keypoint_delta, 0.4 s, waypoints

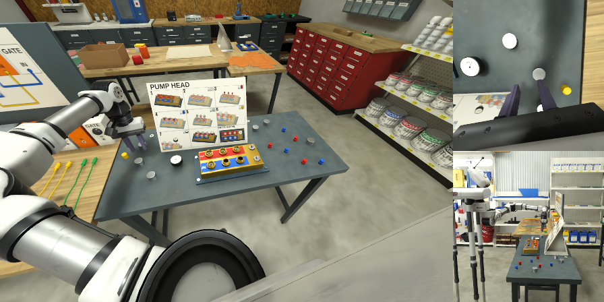R -360 449 424, 4 99 -11, -95 0 -32, 34. Base. Head -18 48. Camera 540, 0 74 67, 100 0 0

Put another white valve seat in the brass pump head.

R461505565497498543551499481
